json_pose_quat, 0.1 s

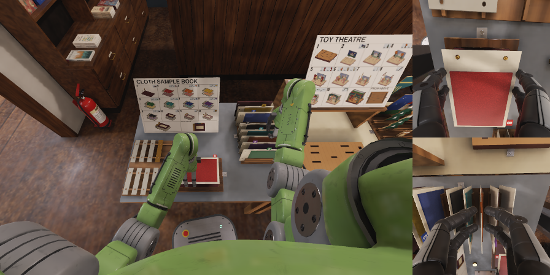R 454 -387 974, 0 0 -100, -99 16 0, 12, tips 18 -15 147, 18 14 146, -18 14 146, -18 -14 147. L 378 11 869, 0 0 -100, 99 -17 0, 124, tips 18 70 148, 18 -70 147, -18 -70 147, -18 70 147. Base. Head -10 60. Camera 98 -13 1644, 49 -9 -87, -17 -98 0
{"right": {"position": [0.454, -0.387, 0.974], "rotation": [0.002, -0.648, 0.762, 0.001], "gripper": 0.012, "thumb": [0.018, -0.015, 0.147], "index": [0.018, 0.014, 0.146], "middle": [-0.018, 0.014, 0.146], "ring": [-0.018, -0.014, 0.147]}, "left": {"position": [0.378, 0.011, 0.869], "rotation": [0.001, -0.765, -0.644, 0.000], "gripper": 0.124, "thumb": [0.018, 0.070, 0.148], "index": [0.018, -0.070, 0.147], "middle": [-0.018, -0.070, 0.147], "ring": [-0.018, 0.070, 0.147]}, "base": [0.000, 0.000, 0.000], "head": [-0.175, 1.046]}

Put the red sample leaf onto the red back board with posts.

{"left": {"position": [0.378, 0.010, 0.862], "gripper": 0.109, "thumb": [0.018, 0.045, 0.152], "index": [0.018, -0.032, 0.152], "middle": [-0.018, -0.032, 0.152], "ring": [-0.018, 0.031, 0.151]}}
